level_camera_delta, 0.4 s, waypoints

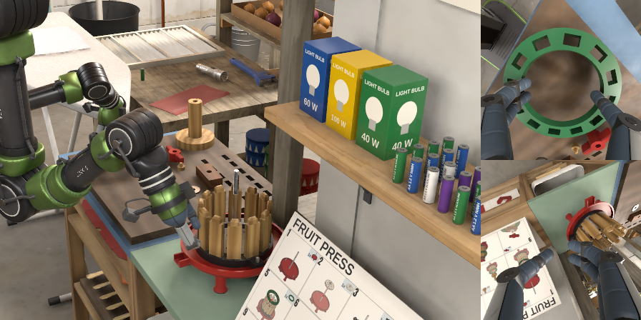R -66 741 1139, 33 85 41, -30 -31 90, 22, tips 0 -20 145, 12 19 147, -12 19 146. L -321 909 1811, 0 100 0, 43 0 90, 92, tips 0 55 146, 12 -53 147, -12 -54 147. Base. Camera 1773, 1 46 89, 100 -3 0

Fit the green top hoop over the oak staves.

R500500500500500500499t500500500i500500500m500500500 L506495491500500500534t500536488i500462487m500470491 B500500500
